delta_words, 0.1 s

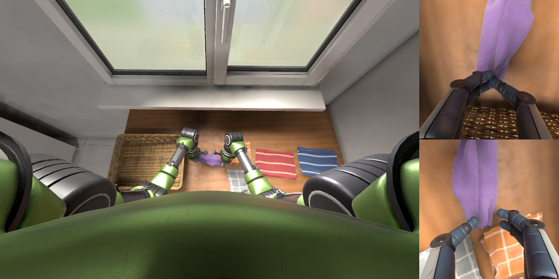R 79 963 246, -14 98 14, 16 -11 98, 33, tips 0 -26 146, 12 22 147, -12 26 147. L -79 962 266, 13 98 14, -12 15 -98, 0, tips 0 9 146, 12 -2 147, -12 -4 146. Base. Head 0 69. Camera 1016, 0 93 36, 100 0 0

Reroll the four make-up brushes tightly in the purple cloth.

R open 26t500487499i500516499m500512500 L right 0t500489495i500510496m500507497
